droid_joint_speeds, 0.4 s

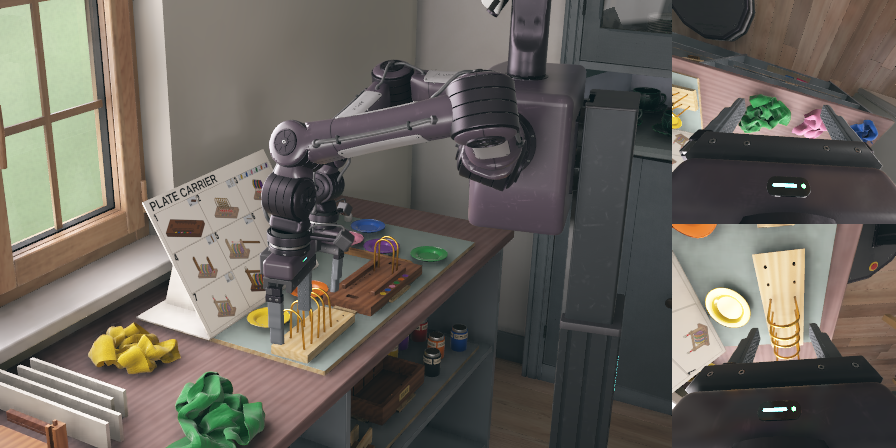R joints 90 9 -106 89 -66 0 90, 447 55 135, 2 13 -99, -98 17 0, 71. L joints 16 121 -28 112 -70 24 105, 332 507 285, 0 0 -100, 0 100 0, 110. Torso joints 781. Base. Camera -159 1765 973, 29 -88 -36, -95 -32 0

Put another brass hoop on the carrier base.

[-0.11, -0.01, -0.16, -0.08, 0.19, -0.06, -0.10, 0.35, 0.01, 0.01, 0.00, 0.00, -0.01, 0.01, 0.00, 0.00, -0.005, 0.000, 0.000, 0.000]
